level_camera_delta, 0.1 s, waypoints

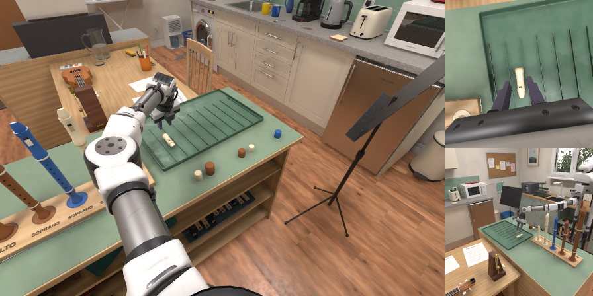R -235 540 712, -21 93 30, 75 -5 66, 33. Base. Camera 647, 0 69 73, 100 0 0

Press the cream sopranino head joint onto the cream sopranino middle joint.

R499532504494512503500 B500500500
